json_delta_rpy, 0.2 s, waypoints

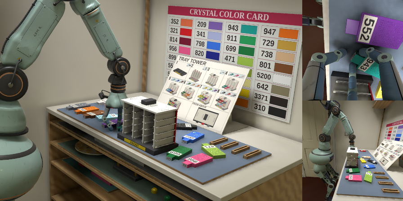R 369 -86 24, 1 0 -100, 95 -31 1, 35, tips 0 -24 147, 22 12 147, -23 13 147. Base. Camera -471 -1240 527, 64 73 -26, 76 -65 5

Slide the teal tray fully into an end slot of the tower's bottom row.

{"arm": {"position": {"x": 2.8, "y": -0.7, "z": -1.3}, "rotation": {"roll": 0.1, "pitch": 0.1, "yaw": 0.0}, "grip": 0.09, "thumb": {"thumb_x": 0.0, "thumb_y": 9.6, "thumb_z": -0.4}, "index": {"index_x": -10.1, "index_y": -5.3, "index_z": -0.2}, "middle": {"middle_x": 11.1, "middle_y": -6.3, "middle_z": 0.0}}}
